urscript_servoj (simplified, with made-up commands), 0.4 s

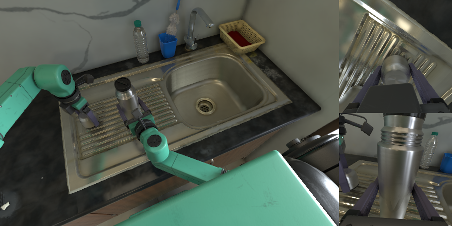R joints -5 15 -43 93 -74 -34 -91, 510 -29 97, 96 14 -24, 14 -99 0, 64. L joints 67 23 -76 48 -109 79 -28, 537 133 46, -1 0 -100, 79 62 -1, 64. Torso joints 818. Camera 117 -26 621, 48 -20 -85, -39 -92 0
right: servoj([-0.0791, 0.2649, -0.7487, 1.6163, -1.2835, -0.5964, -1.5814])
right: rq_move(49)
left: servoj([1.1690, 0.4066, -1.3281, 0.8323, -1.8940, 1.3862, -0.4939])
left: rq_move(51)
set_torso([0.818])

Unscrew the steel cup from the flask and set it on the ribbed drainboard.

right: servoj([-0.0769, 0.2641, -0.7481, 1.6133, -1.2826, -0.5952, -1.5812])
right: rq_move(82)
left: servoj([1.1265, 0.3576, -1.3486, 0.7313, -1.8945, 1.3008, -0.8264])
left: rq_move(82)
